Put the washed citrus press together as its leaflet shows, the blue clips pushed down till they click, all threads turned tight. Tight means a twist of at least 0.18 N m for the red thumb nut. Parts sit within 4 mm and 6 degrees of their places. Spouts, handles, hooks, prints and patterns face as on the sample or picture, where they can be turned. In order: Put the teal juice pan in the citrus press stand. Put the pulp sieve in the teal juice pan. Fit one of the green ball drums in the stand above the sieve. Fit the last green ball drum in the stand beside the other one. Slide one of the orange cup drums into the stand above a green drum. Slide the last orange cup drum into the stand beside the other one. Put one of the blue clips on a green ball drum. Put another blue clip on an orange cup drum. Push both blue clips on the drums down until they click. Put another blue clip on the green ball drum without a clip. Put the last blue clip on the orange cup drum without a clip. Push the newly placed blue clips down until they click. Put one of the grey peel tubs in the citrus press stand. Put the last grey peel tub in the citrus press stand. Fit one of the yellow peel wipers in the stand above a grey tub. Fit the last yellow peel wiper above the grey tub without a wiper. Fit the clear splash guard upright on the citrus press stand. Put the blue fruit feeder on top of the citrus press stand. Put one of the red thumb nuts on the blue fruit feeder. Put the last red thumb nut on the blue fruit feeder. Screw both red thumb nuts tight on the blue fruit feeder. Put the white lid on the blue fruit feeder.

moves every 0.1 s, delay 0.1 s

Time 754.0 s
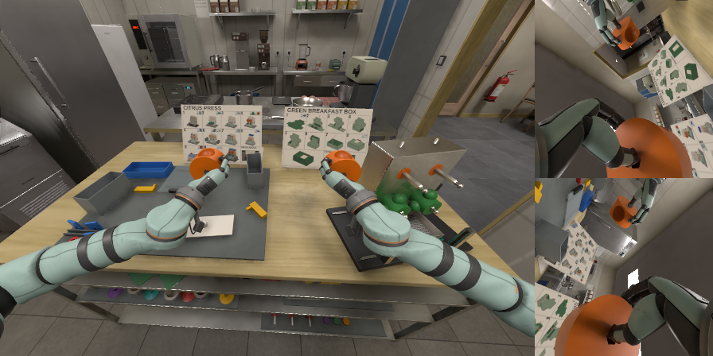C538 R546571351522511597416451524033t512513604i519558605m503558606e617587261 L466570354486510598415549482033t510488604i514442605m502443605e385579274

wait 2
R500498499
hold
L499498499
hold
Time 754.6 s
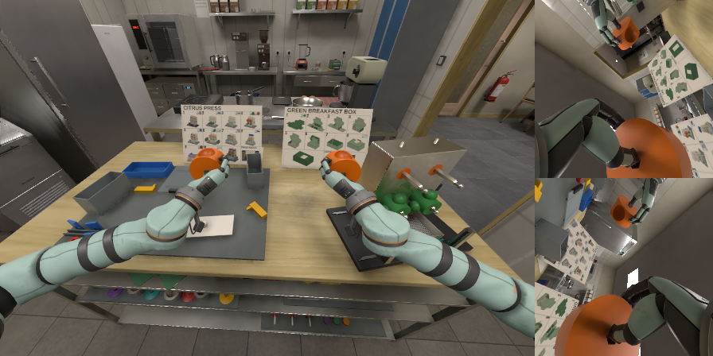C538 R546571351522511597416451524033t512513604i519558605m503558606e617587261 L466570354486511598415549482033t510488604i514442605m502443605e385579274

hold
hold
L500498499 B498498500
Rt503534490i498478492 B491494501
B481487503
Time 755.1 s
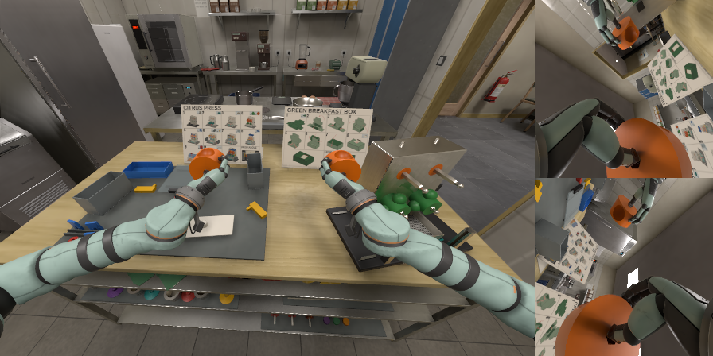C538 R547571351522511597416451524033t512513604i519558605m503558606e617587261 L466571354485511598415549482033t510488604i514442605m502443605e386579274

B471480505
B463473506
B457469506
B452465507
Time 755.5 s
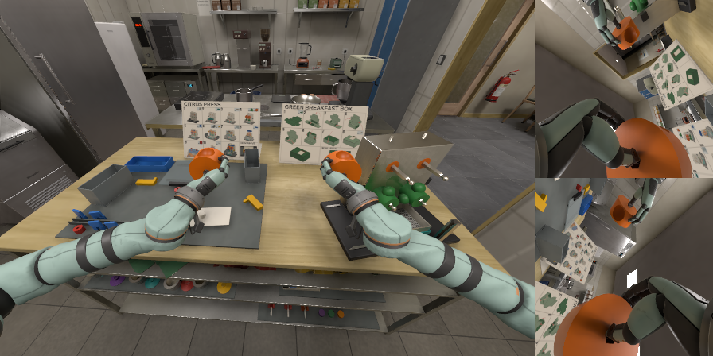C538 R547570350522510597416451524033t514513605i518558605m503557606e618587260 L466570353486511598415549482033t510488604i514442605m502443605e386579273

B449463507
B449463507
Rt500534489 B450464507
B453467507
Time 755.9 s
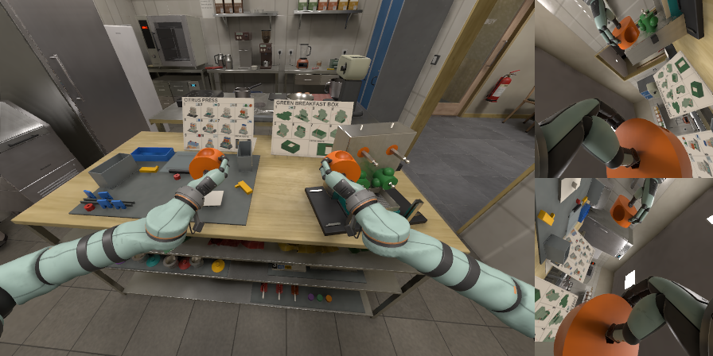C538 R546571351522510597416451524033t514513605i518558605m503557606e617587262 L465570354485510598415549482033t510488604i514442605m502443605e385579274

B458470506
B466475505
B474481504
B483488503
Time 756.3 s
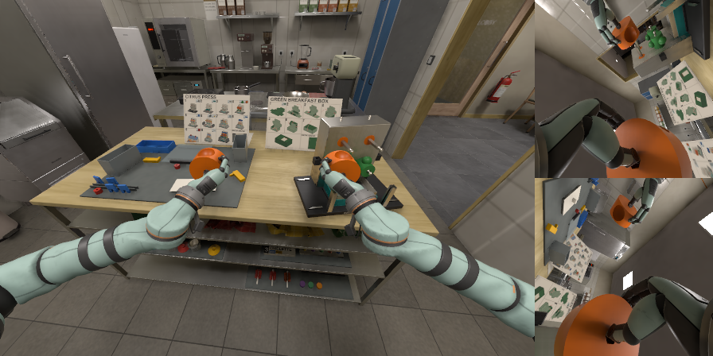C538 R546570352522510597416451524033t513513605i518558605m503557606e616588263 L465570355485510598414549482033t510488604i514442605m502443605e385579276

B492494501
B499495501
B501488502
B500478504
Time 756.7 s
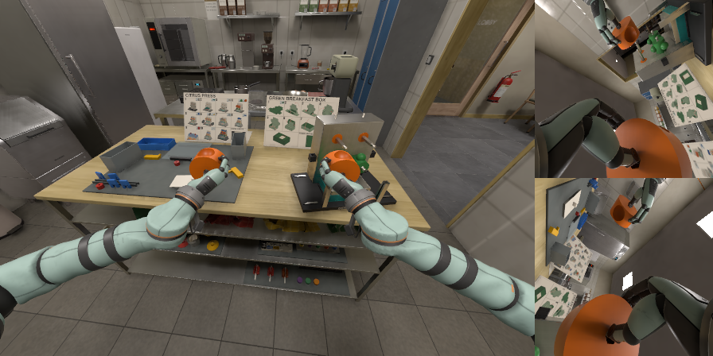C538 R546571352522510597416451524033t513513605i518558605m503557606e617588263 L465570355485511598415549482033t510488604i514442605m502443605e386579275

B499468506
B499460508
L505496496 B499452509
B499446511
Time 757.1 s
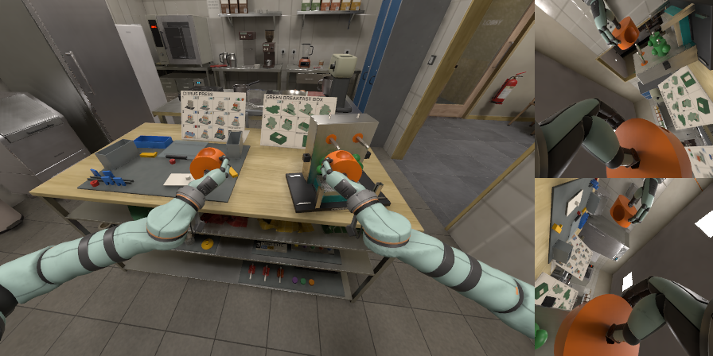C538 R547570351522510597416451524033t513513605i518558605m503557606e618587261 L466570354486510598415549482033t510488604i514443605m502443605e387579274

B499441512
B499436512
B499434512
B499433513
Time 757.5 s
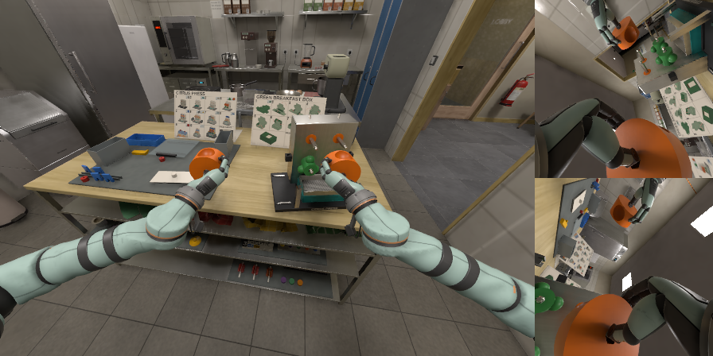C538 R547571351522511597416451524033t513513605i518558605m503557606e618587261 L466571354486511598415549482033t510488604i514443605m502443605e386579274

B499433513
B499434513
Lt502465490i502524491m501511496 B499438512
B499443511
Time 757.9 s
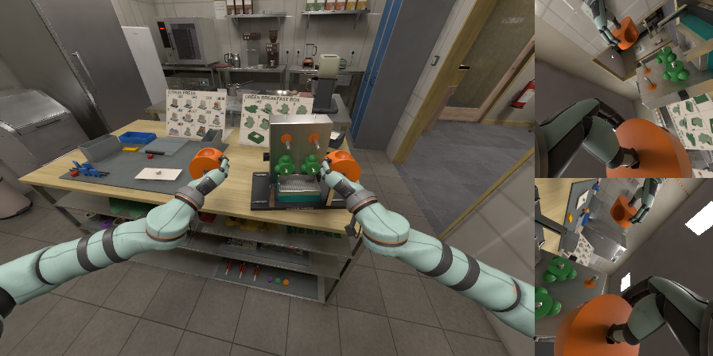C538 R546571351522511597416451524033t513513605i518558605m503557606e616587262 L465570354486510598414549482033t510488604i514443605m502443605e385579274

B500449510
Li504525490 B500455509
B499463507
Rt499534489m501488494 B499472505
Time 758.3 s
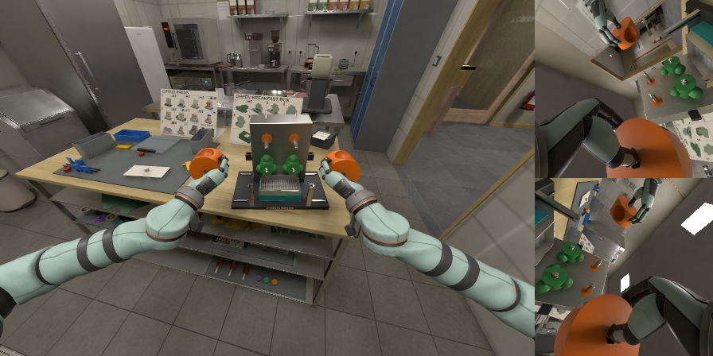C538 R546571351522511597416451524033t513513605i518558605m503557606e616587262 L465570354485510598414549482033t510488604i513443605m502443605e384579274

B500482503
B500491502
hold
hold
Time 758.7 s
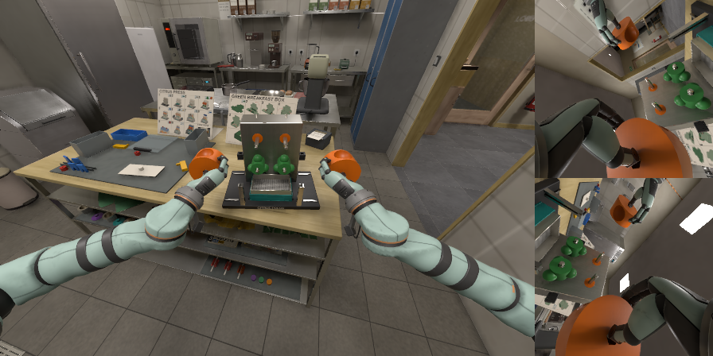C538 R546571351522511597416451524033t511513604i518558605m504558605e615587262 L465570354485510598414549482033t510488604i513443605m502443605e384579274

hold
hold
Rt502533490m500487495
hold
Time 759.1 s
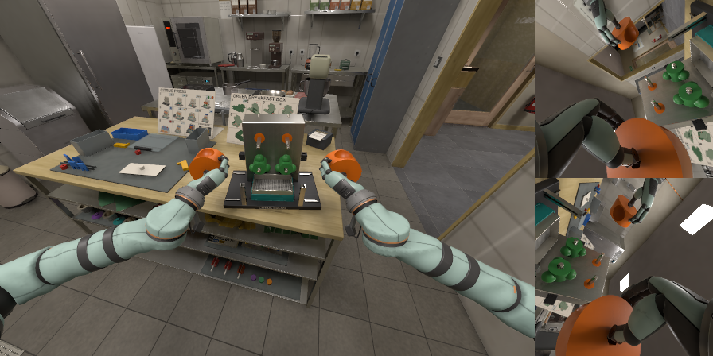C538 R547571351522511597416451524033t511513604i518558605m504558605e617587261 L466570354486511598415549482033t510488604i513443605m502443605e386579274

Lt500465489
hold
hold
L510498501
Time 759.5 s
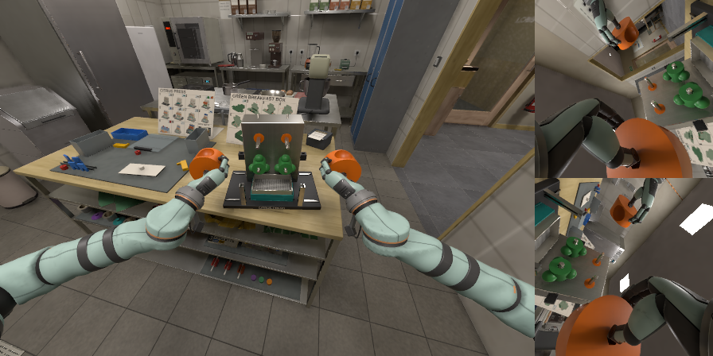C538 R546571351522511597416451524033t511513604i518558605m503558605e617587261 L466570354486511598415549482033t510488604i513443605m502443605e385579274

Rt503533490 L521498505502500501500
L533498509503500501500
L542499511503501501500
L546499512503501501500e540510527
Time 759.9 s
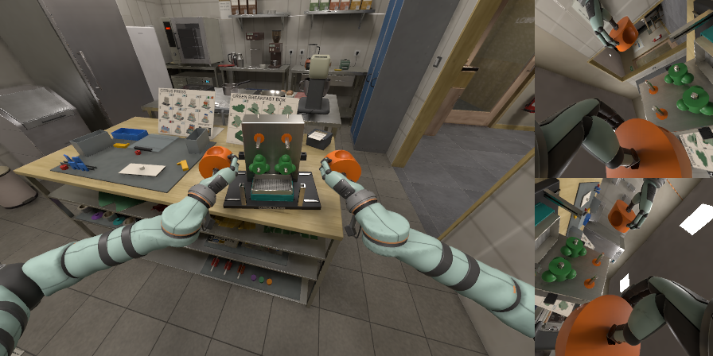C538 R547571351522511597416451524033t512513604i518558605m503558605e617587262 L474570357485508599414549483033t509488604i513443605m502443605e393583280

L546499513503501501500e541506526
L541500517503501502500e540504522
L534500521e536501518
L520500521e525497513
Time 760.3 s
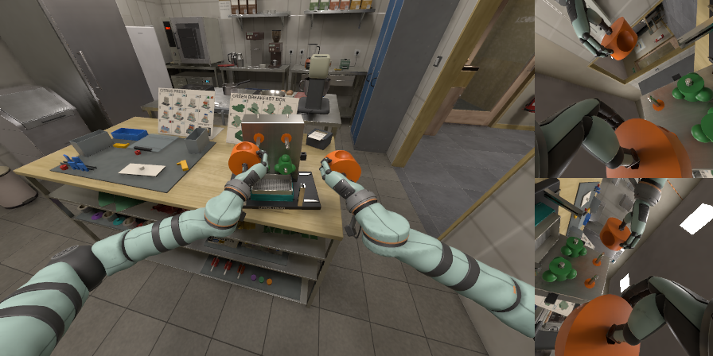C538 R546571351522511597416451524033t513513604i518558605m503558605e617587261 L495571365486503599413548486033t509488604i513443605m502443605e414587292

L508501518501500500500e513496508
L501500510
hold
L498497499
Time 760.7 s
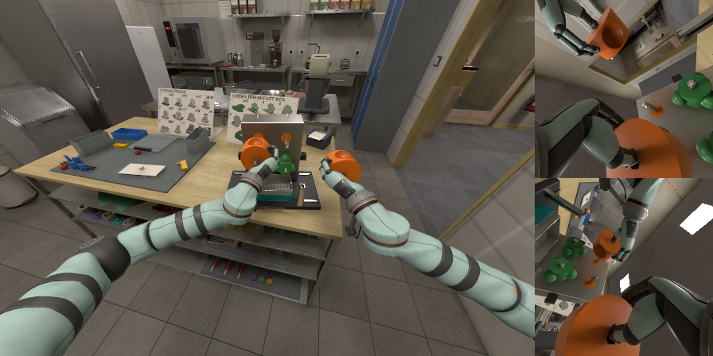C538 R546571351522511597416451524033t513513604i518558605m503558605e617587261 L499572372486502599413548487033t509488604i513443605m502443605e418586294

hold
hold
hold
hold
hold
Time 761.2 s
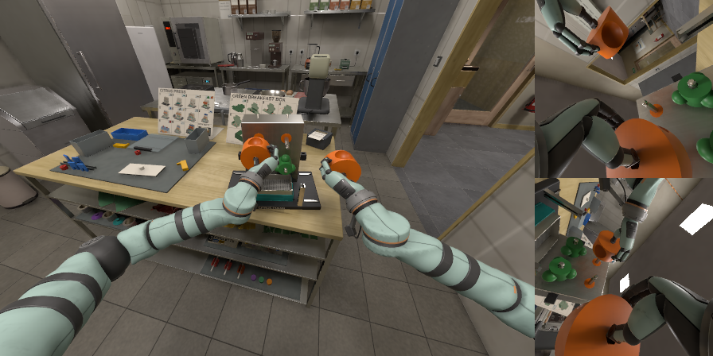C538 R546571351522511597416451524033t513513604i518558605m503558605e617587261 L499572372486503599413548487033t509488604i513443605m502443605e418586294

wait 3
L500498502500501501500
L500499506
L500499507
L500498508
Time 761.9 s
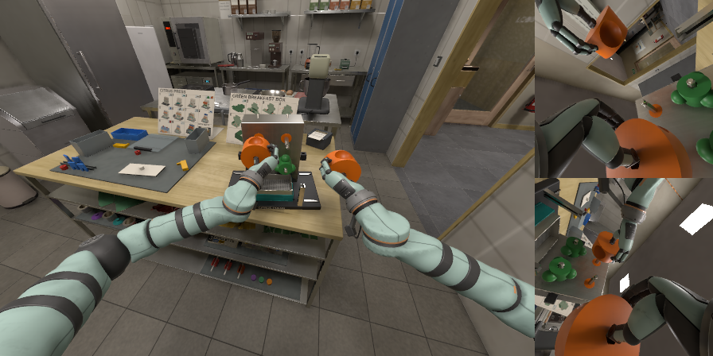C538 R546571351522511597416451524033t513513604i518558605m503558605e617587261 L500572373487503599413547487033t509488604i513443605m502443605e418585295

L500497509
L499498510
L499498511
L500498512
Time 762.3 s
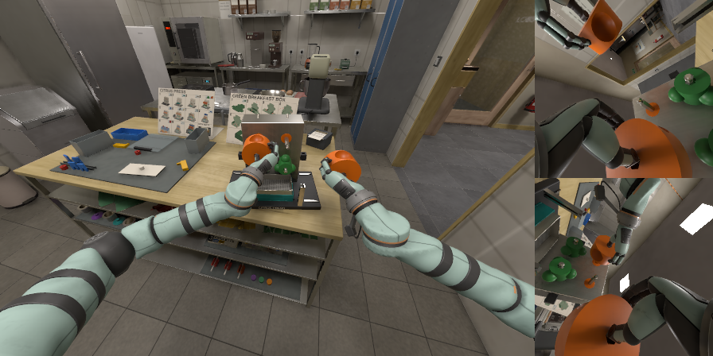C538 R546571351522511597416451524033t513513604i518558605m503558605e617587261 L500572378487503599413547487033t509488604i513443605m502443605e420584296

L500498512
L499497510
L499497505
hold
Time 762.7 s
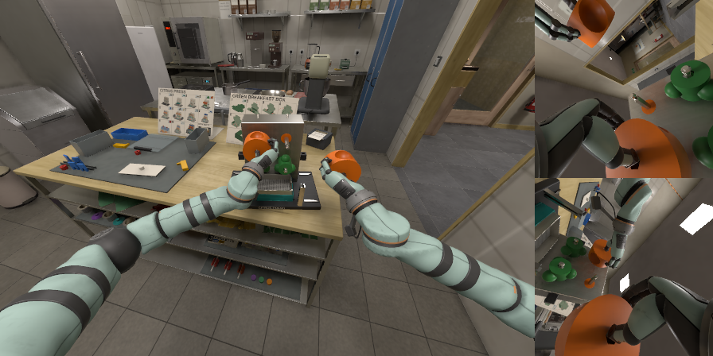C538 R546571351522511597416451524033t513513604i518558605m503558605e617587261 L500572384487503599413547487033t509488604i513443605m502443605e422583297

hold
hold
hold
Lt500482497i503515496m500505498
Lt501500500i500501500m500501500
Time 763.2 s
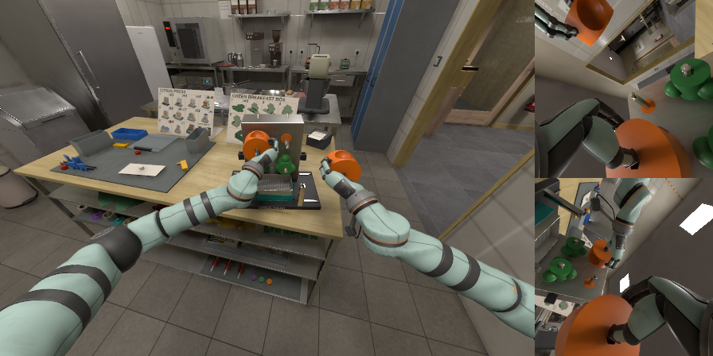C538 R546571351522511597416451524033t513513604i518558605m503558605e617587261 L500572384487503599413547487033t509488604i513443605m502443605e423583297

Lt500501500i499499500m500499500
Lt499501500i499498500m500498500
Lt499501500i499498500m500497500
L499499499t499501500i499498500m500497500
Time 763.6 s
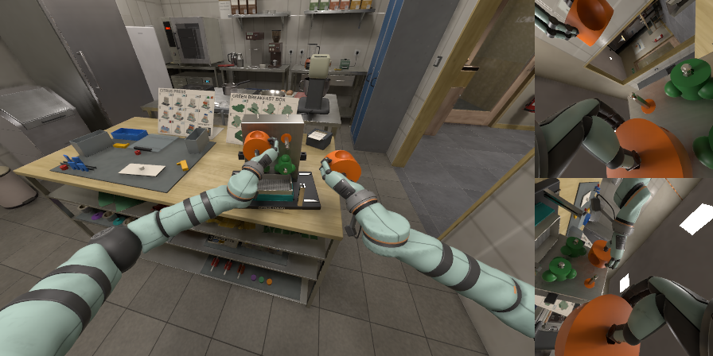C538 R546571351522511597416451524033t513513604i518558605m503558605e617587261 L500572384487503599413547488038t510492604i513440606m501441605e423583298

Lt501505500i501491500m501490500
Lt502506500i503489500m501489500
Lt502502500i504491500m502491500
Lt503501500
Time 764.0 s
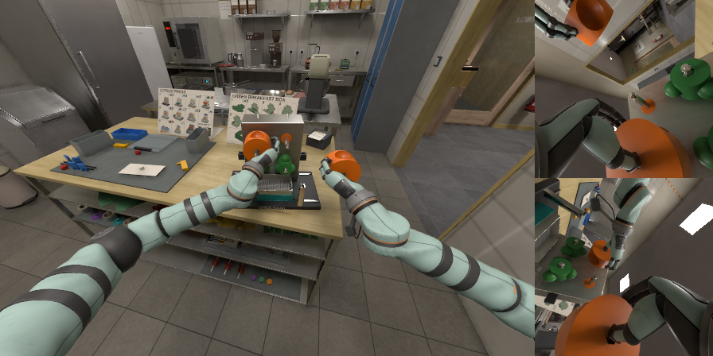C538 R546571351522511597416451524033t513513604i518558605m503558605e617587261 L500572385487502599413547488050t510494604i515431606m502431606e423583298

hold
Lt503501500
L498498494t503501500i501500500
L498498486e494501498
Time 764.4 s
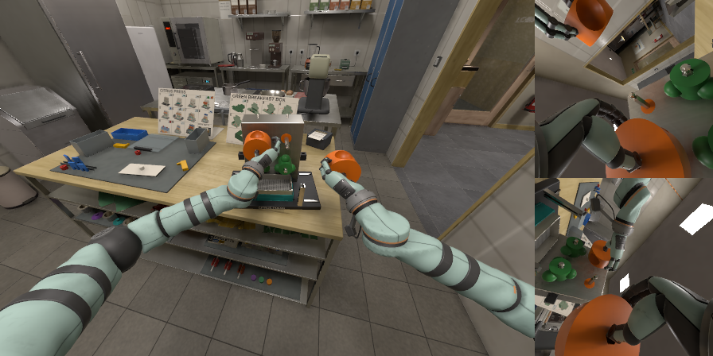C538 R546571351522511597416451524033t513513604i518558605m503558605e617587261 L500572384487503599413547488052t512493604i517428606m503428606e423583298

L494500482501503499500t503502500e487502495
L487503484502507499500
L481505489502510499500
L480505495502510500500t499499500
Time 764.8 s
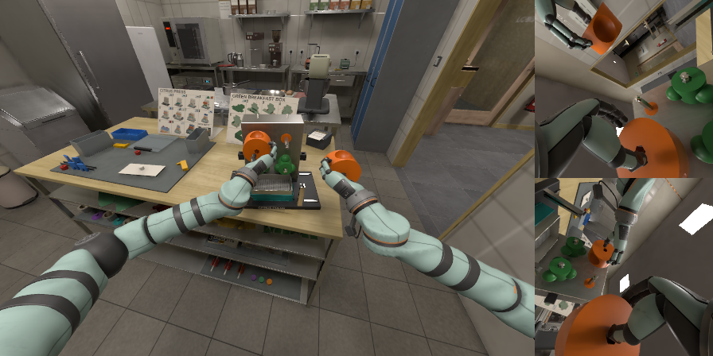C538 R546571351522511597416451524033t513513604i518558605m503558605e617587262 L495574378496501600412548496053t515495604i518429606m503428606e413584294

L486504501501508500500
L494502507
L499499511t499499500
L501498513
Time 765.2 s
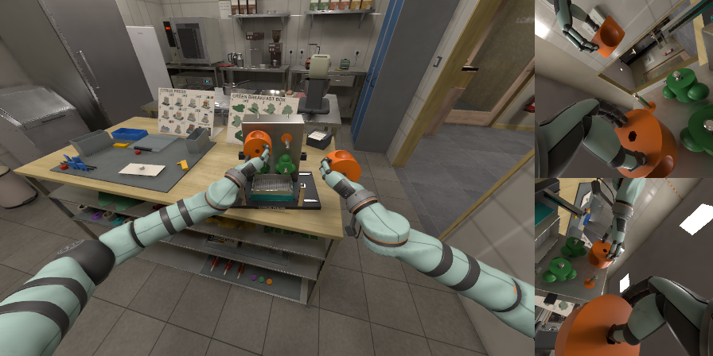C538 R546571351522511597416451524033t513513604i518558605m503558605e617587262 L492576380504500600412548503052t513494604i518429606m503428605e411585292

L500498514
L499498514
L500498511
L500498507
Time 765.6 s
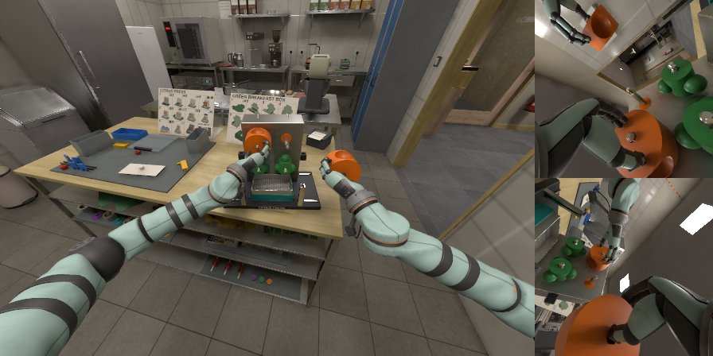C538 R546571351522511597416451524033t513513604i518558605m503558605e617587262 L492576386504500600412548503052t513493604i518429606m503428605e415586293

L500497503
L499497501
hold
hold
